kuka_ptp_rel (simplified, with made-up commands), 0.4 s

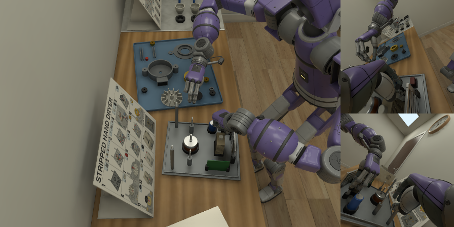R joints 93 75 -87 129 5 -12 68, 481 -121 132, 41 40 -82, 58 58 57, 12, tips 15 34 125, 24 60 125, 7 60 126, -10 40 66. L joints 96 43 -78 110 94 -59 -31, 425 27 71, -5 -1 -100, 2 100 -2, 10, tips 15 -33 124, 23 -59 125, 6 -57 125, -10 -43 56. Torso joints 393. Base. Camera 905 560 1027, -27 -57 -78, -90 44 -1

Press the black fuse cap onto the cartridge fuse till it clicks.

R: GRIP(11.8)
L: PTP_REL {A1 -0.64, A2 -0.13, A3 -0.24, A4 -0.32, A5 -0.50, A6 0.45, A7 -0.36}
L: GRIP(0.0)
